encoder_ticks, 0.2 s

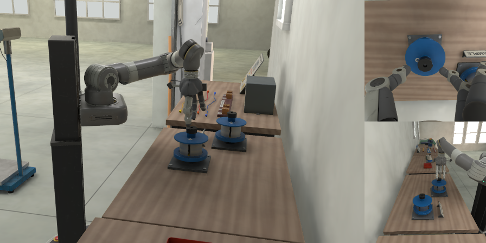R joints -36 87 -111 127 30 131 158, 422 -190 1031, 4 -2 -100, 47 88 0, 72, tips 0 -49 176, 30 124 157, 0 46 178, -30 122 159. Torso joints 780. Base. Camera -3 -1668 1508, 24 92 -31, 97 -24 4
1644,3040,790,3487,2389,3536,3843,72,0,-49,176,30,124,157,0,46,178,-30,122,159,780,0,0,2048

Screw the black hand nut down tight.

1623,3017,743,3522,2380,3527,3830,72,0,-49,176,30,124,158,0,46,178,-30,125,157,780,0,0,2048
